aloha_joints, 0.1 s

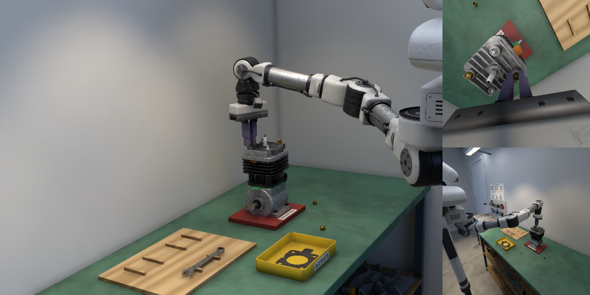R joints 52 101 -83 57 -84 102 -148, 839 -253 252, 0 0 -100, 45 90 0, 12. Torso joints 661. Base. Camera -61 1241 680, 54 -80 -25, -84 -55 -6
[0.905, 1.769, -1.450, 0.987, -1.469, 1.777, -2.575, 0.11, 0.661, 0.000, 0.000, 0.000]

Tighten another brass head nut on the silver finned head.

[0.906, 1.777, -1.464, 0.988, -1.455, 1.769, -2.079, 0.00, 0.661, 0.000, 0.000, 0.000]
